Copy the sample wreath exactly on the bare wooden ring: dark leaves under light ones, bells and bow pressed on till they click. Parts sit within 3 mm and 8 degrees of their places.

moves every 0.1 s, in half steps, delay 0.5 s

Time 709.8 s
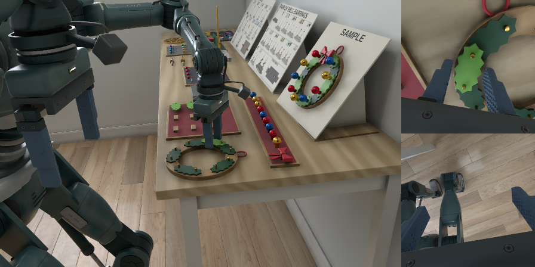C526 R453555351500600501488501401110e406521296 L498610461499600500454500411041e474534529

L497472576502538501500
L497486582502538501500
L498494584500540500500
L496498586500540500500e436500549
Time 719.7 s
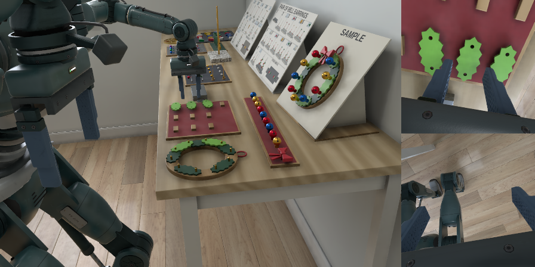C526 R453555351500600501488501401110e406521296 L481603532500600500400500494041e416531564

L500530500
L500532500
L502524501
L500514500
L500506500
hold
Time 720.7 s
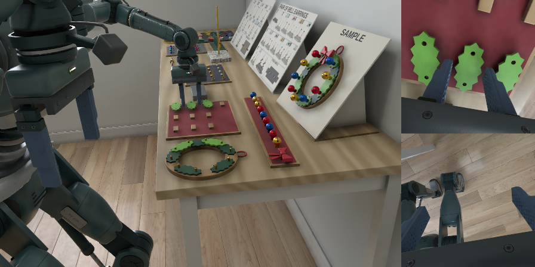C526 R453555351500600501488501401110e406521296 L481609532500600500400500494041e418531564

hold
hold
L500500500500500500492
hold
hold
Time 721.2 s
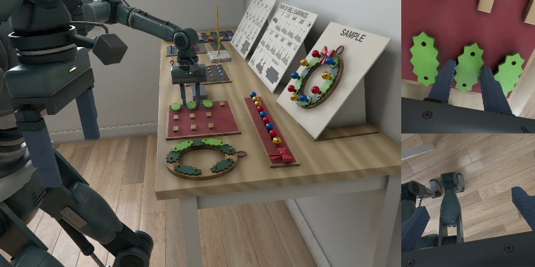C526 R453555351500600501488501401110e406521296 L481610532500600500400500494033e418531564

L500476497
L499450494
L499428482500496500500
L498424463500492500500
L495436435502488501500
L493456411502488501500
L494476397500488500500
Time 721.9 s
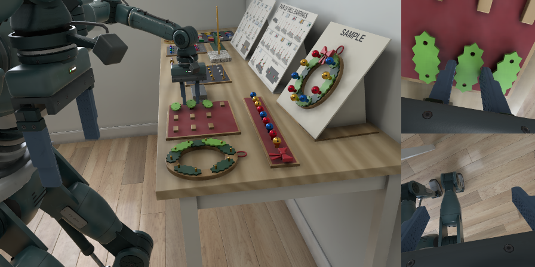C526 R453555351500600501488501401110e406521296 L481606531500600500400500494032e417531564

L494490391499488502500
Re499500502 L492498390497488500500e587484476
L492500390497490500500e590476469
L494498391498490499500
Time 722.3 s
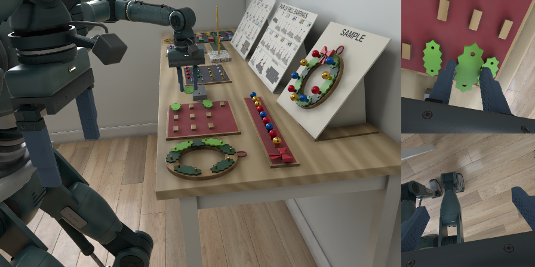C526 R453555351500600501488501401110e406521296 L481592522500600501401500488032e418531564

L492502390499488502500
L494502391500488500500
L492500390500488500500
L492500390497488500500
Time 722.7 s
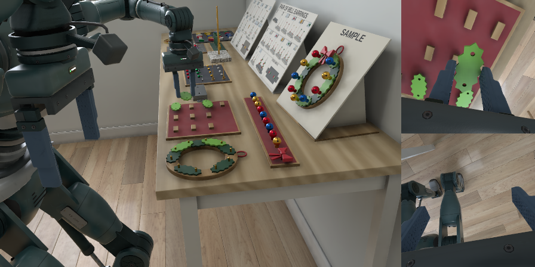C526 R453555351500600501488501401110e406521296 L479590499500600500402500479032e434529560

L492500390497488500500e584488408
L494502391497488500500e576490399
L494504394498488499500e566494396
L492514400498490499500
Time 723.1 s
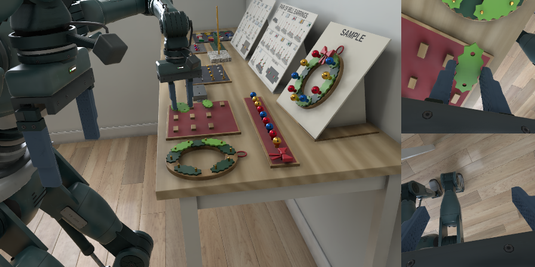C526 R453555351500600501488501401110e406521296 L478590476500600501404500472032e455525549

L492524413500490500500
L496536436499492502500
L499542459497494500500
L499538479498496499500
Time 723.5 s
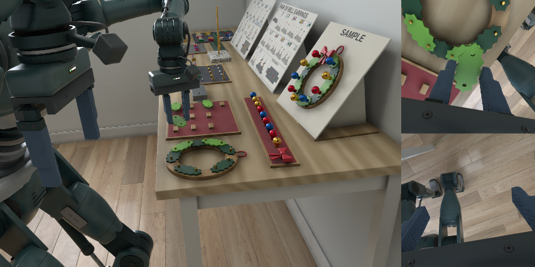C526 R453555351500600501488501401110e406521296 L476591453499600500407499463032e474523530

L499530492
L500518500500498500500
hold
hold
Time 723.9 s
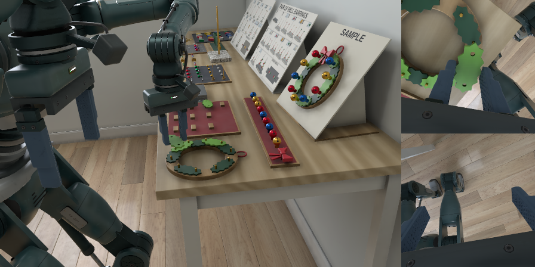C526 R453555351500600501488501401110e406521296 L475596437499600500410499457032e483526511

hold
L497504508
L492512517
L493522515
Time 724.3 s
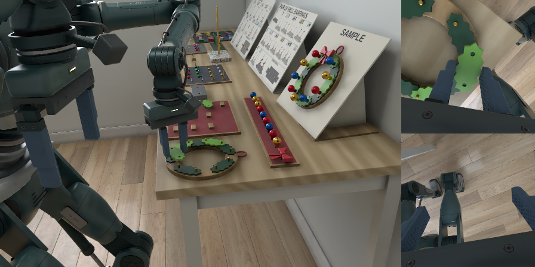C526 R453555351500600501488501401110e406521296 L475602435499600500411499455032e484530507

L497528508
L499524502
L499516502
L500510500
L500510500
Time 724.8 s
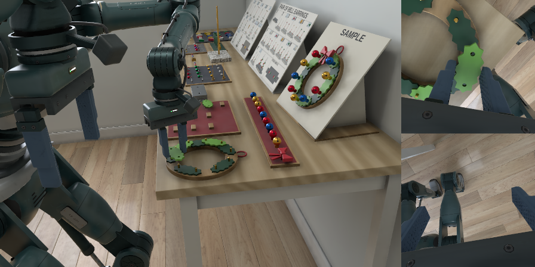C526 R453555351500600501488501401110e406521296 L474603437499600499411499455032e484530509

L500510500
L500510500
hold
hold
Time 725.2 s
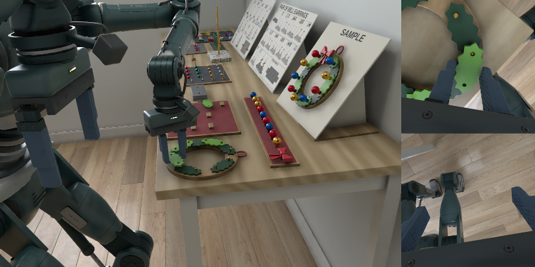C526 R453555351500600501488501401110e406521296 L473607438499600500411499455032e484533510

hold
L500502500500500500510
L500502500500500500509
hold
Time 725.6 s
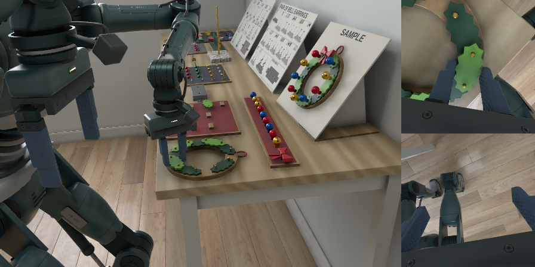C526 R453555351500600501488501401110e406521296 L473610438499600500411499455032e484534509

hold
L502486501e500484503
L502462501500502500500
L503438512500504500500
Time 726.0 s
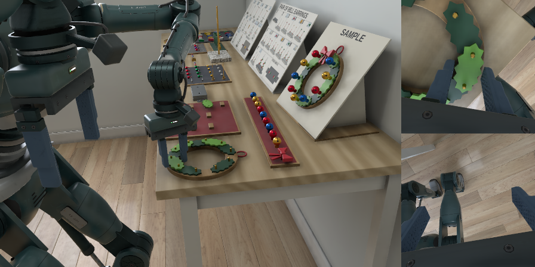C526 R453555351500600501488501401110e406521296 L473610438499600500411499455041e484534509

L505424529500506500500
L512428553500506500500
L518444578500506500500
L521466597500508500500
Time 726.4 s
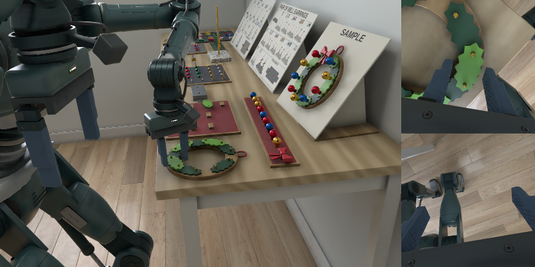C526 R453555351500600501488501401110e406521296 L474608438499600499410499455041e484534509

L523484607500508500500
L525496608502508501500e427498593
L525500608503508500500e422500587
L525500608503508500500e418506578
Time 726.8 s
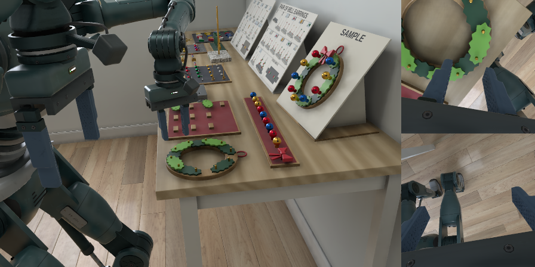C526 R453555351500600501488501401110e405521296 L475593446499600499409499459041e481525517

L525500608501508498500e416512569
L525502608500508500500e417514557
L523500607502508501500e424512545
L525500608502508501500e425510538
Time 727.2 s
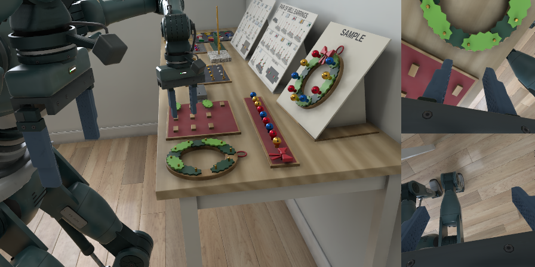C526 R453555351500600501488501401110e405521296 L480590468499600499406499465041e467524538

L523500607501508498500e431510530
L523500607501508498500
L526502607503508500500
L524512602502506501500
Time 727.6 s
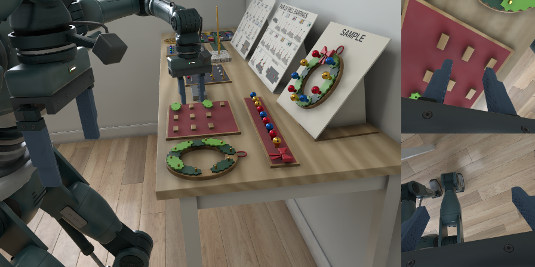C526 R453555351500600501488501401110e405521296 L485590490499600499405499470041e449526553

L521526590500506500500
L516538574501506498500
L512546550501506498500
L506546528
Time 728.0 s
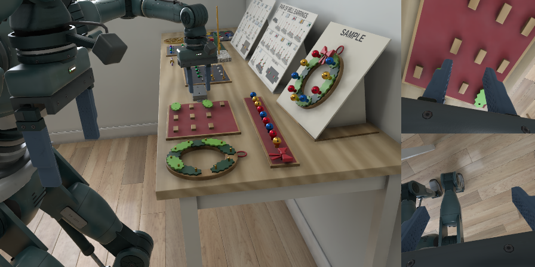C526 R453555351500600501488501401110e406521296 L490590513500600499403500476041e434528560

L503536510501502498500
L502524501501502498500
hold
hold
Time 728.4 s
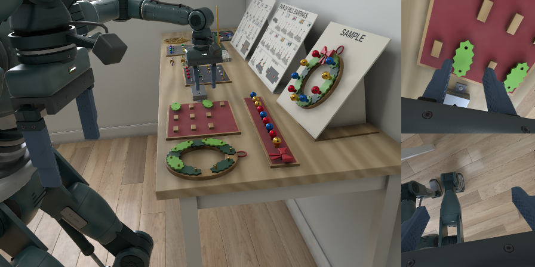C526 R453555351500600501488501401110e406521296 L495598531500600500402500480041e428530562

hold
L500516500
L500530500
L500532500
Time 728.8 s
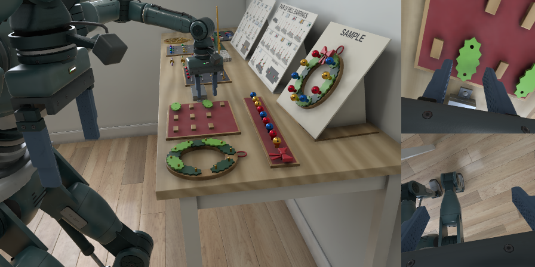C526 R453555351500600501488501401110e406521296 L495603533500600500402500482041e428531562

L500524500
L500514500
L500506500
hold
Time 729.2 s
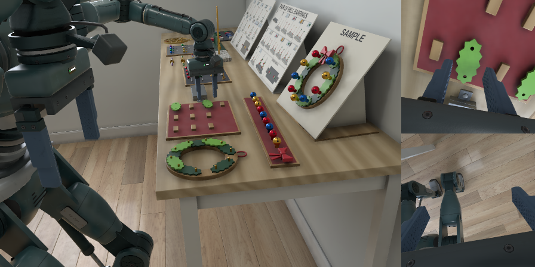C526 R453555351500600501488501401110e406521296 L495606533500600500402500482041e429531562

L500500500500500500486
hold
hold
hold
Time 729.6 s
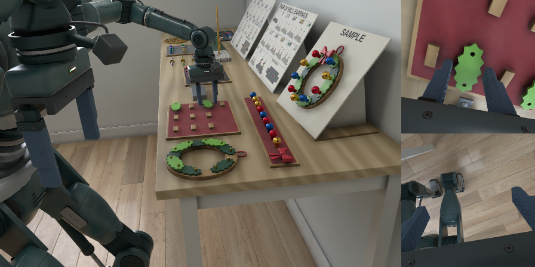C526 R453555351500600501488501401110e406521296 L495610533500600500402500482041e430531562

hold
L500502500500500500492
hold
hold
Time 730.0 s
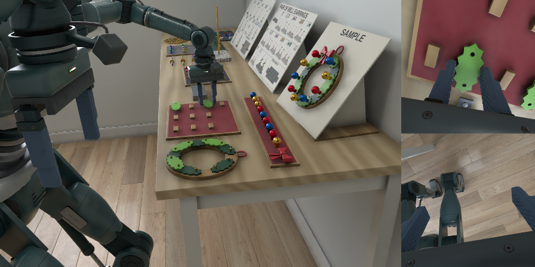C526 R453555351500600501488501401110e406521296 L495610533500600500402500482032e430531562

L500476500
L500450497500504500500
L498430483500516500500
L497426465500530500500
L497438442500536500500
L496454424499538502500
L496474414500536503500e545486484
L496488408500536500500e552484479
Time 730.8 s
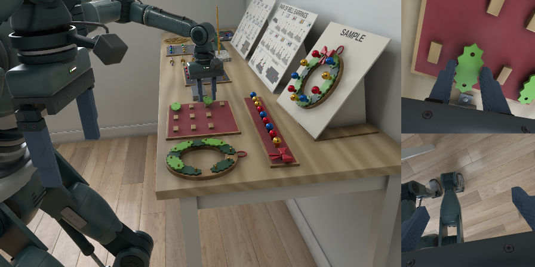C526 R453555351500600501488501401110e406521296 L495603532500600500401500484032e428531562

L495496405500538500500e558486477
L494500404500538500500e562490472
L494500404499536502500e567488466
Re502504501 L494502404497536500500e567488463
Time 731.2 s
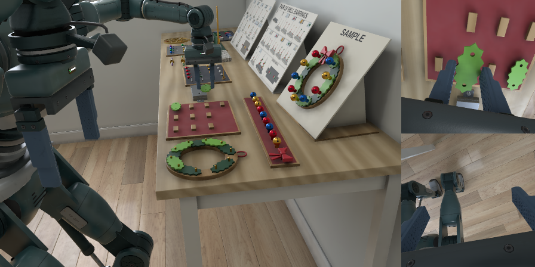C526 R453555351500600501488501401110e406521296 L494592521500600500400501507032e431530561

L495500405498538499500e566490458
L495500405500538500500e568490452
L494500404500538500500e569492445
L494502404500536500500e568494436
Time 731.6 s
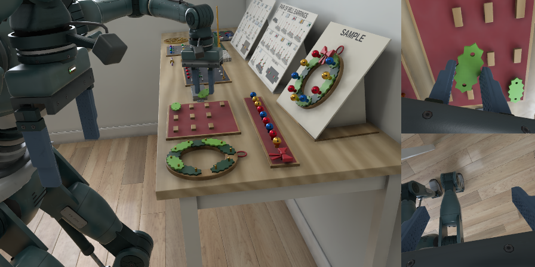C526 R453555351500600501488501401110e406521296 L493590502500600500406500533032e443527556

L495498405500536500500e564492431
L495498405497538500500e558494429
L495500405497538500500e553494425
L494500404500538500500
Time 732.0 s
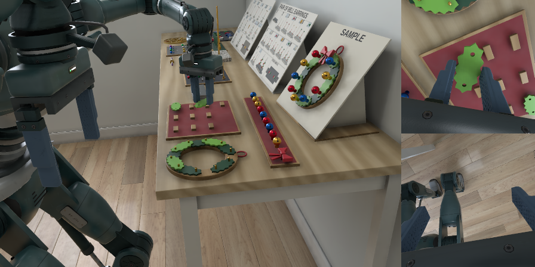C526 R453555351500600501488501401110e406521296 L492590482500600500418500557032e458524547

L495500405500536500500
L494506407500536500500
L493516411498536499500
L496524418498534499500
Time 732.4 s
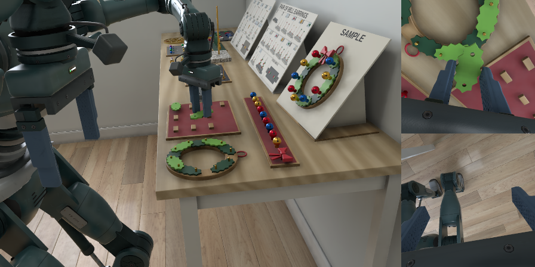C526 R453555351500600501488501401110e406521296 L491590462500600500437500577032e471523533

L497536439499530502500e517516442
L498542460500524500500
L499540479498516499500
L499530492498510499500
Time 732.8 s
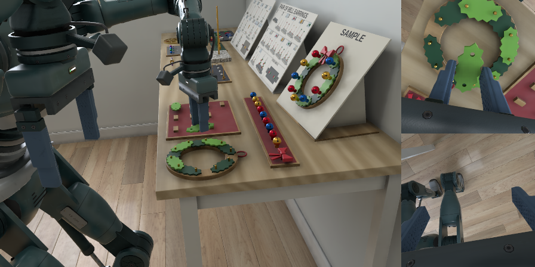C526 R453555351500600501488501401110e406522296 L490591442499600500460499592032e481523515

L500516500
hold
hold
hold
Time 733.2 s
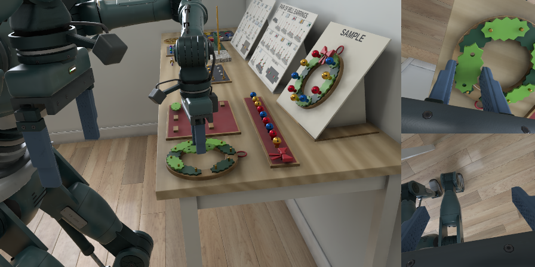C526 R453555351500600501488501401110e406522296 L489599428499600500482500598032e486528500

L512506501
L520512503
L516520502
L509526502
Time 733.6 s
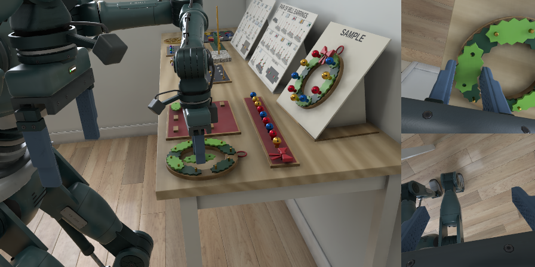C526 R453555351500600501488501401110e406522296 L489602427500600499485501599032e486529500

L503524500
L501516498
L500510500
L500510500
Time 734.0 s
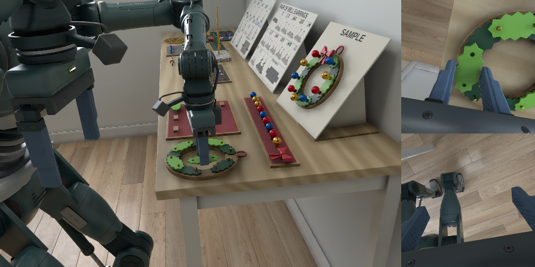C526 R453555351500600501488501401110e406522296 L491603428499600499485501599032e486530500

L500510500
L500510500
hold
hold
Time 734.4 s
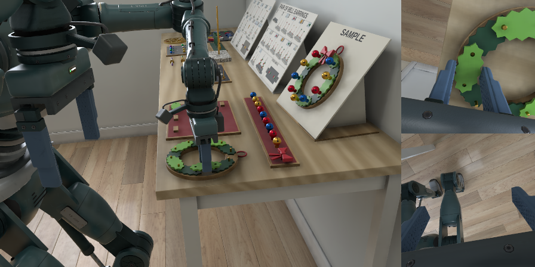C526 R453555351500600501488501401110e406522296 L492608428500600499485500599032e486532500

hold
L500502500500500500510
L500502500500500500509
hold
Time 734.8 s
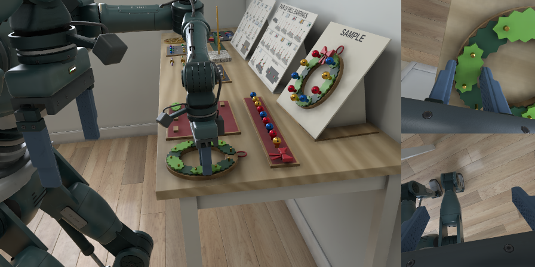C526 R453555351500600501488501401110e406522296 L492610428500600499485501599032e486534500

hold
L500486500500498500500
L499462502500494500500
L499438512500486500500
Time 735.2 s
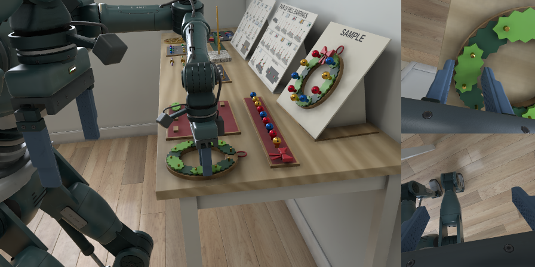C526 R453555351500600501488501401110e406522296 L492610428500600499485500599042e486534500

L493424528500476500500e493456532
L488428551500468500500e484452559
L482444575500464500500
L480466594502462501500
L478484602502462501500
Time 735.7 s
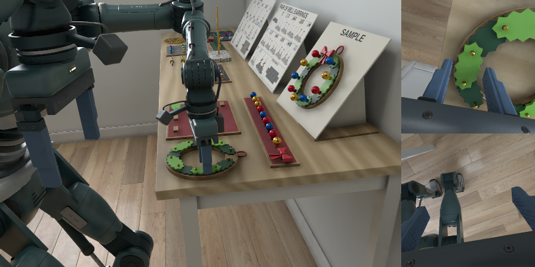C526 R453555351500600501488501401110e406522296 L492607428500600499483501599041e486532500

L477496604500464500500
L476500606500464500500e438500596
L476502606502462501500e429498594
L476502606502462501500
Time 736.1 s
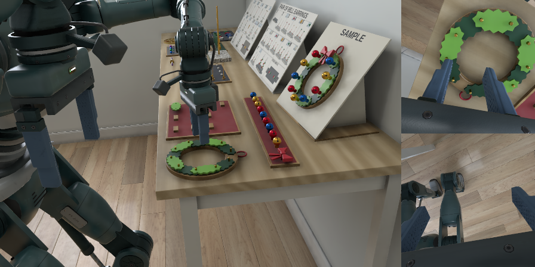C526 R453555351500600501488501401110e406521296 L490592438500600499463501593041e483523512

L476500606502462501500
L476500606500462500500
L477500604500462500500
L477500604502462501500
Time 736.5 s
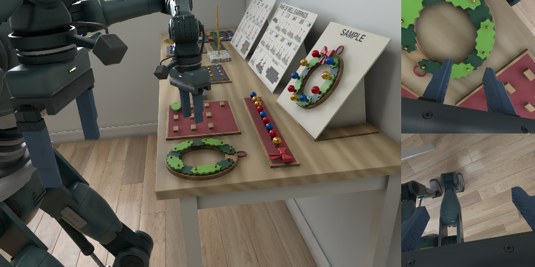C526 R453555351500600501488501401110e406521296 L485590459501600499440501580041e472523533

L476500606502462501500
L476500606502464501500
L476502606500464500500
L477506604500462500500
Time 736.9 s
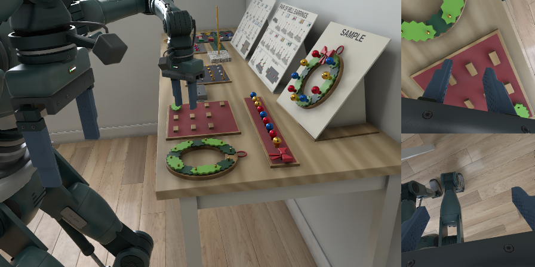C526 R453555351500600501488501401110e406522296 L480590482501600499420501560041e453525551

L476514598502464501500
L478524590502466501500e419516500
L483536570502470501500e444514497
L489546547500474500500e464508497
